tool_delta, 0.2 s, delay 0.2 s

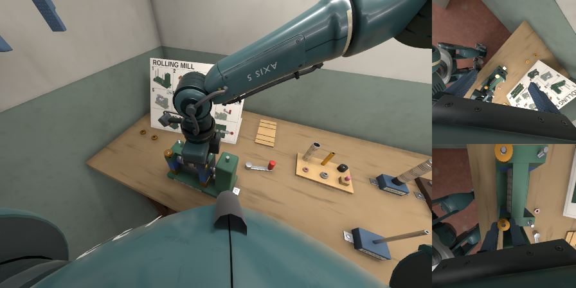R -35 335 223, 1 100 1, 18 -1 98, 25. L -277 45 269, 0 100 0, -11 0 99, 110. Base. Head 4 48. Camera 474, 0 74 67, 100 0 0

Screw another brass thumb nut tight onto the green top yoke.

R503500501501500608488 L501501500500500500500 B500500500 E500499
